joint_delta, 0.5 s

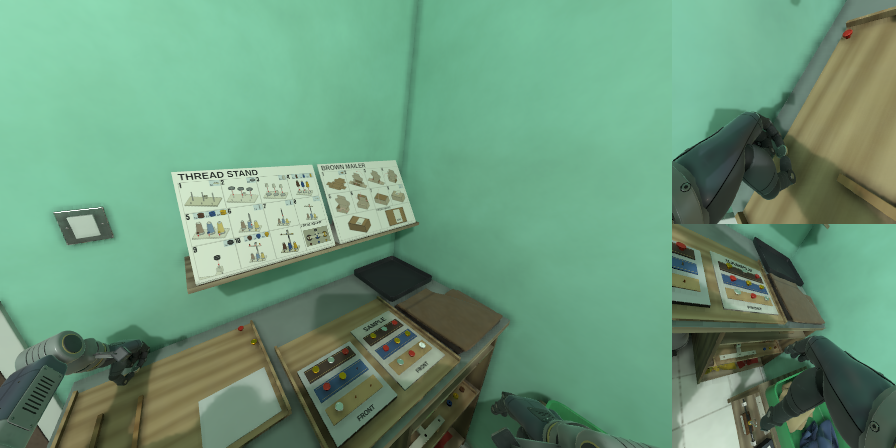R joints 93 16 -56 135 22 -102 -3, 345 -362 107, 5 -4 -100, 95 -31 6, 96, tips 15 -12 123, 21 106 124, 4 106 125, -13 107 122, -28 104 102. L joints 49 64 -46 37 59 -60 -32, 636 505 27, 0 0 -100, -100 6 0, 5, tips 18 -32 105, 18 -62 107, 7 -43 71, -10 -40 63, -21 -40 57. Torso joints 532. Base. Camera 126 -8 635, 94 -10 -34, -10 -99 0

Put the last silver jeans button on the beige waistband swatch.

R501498499500499501499500 L530430433778413423708495t501494498i501506498m500500495r500500496l501500496 B500500500
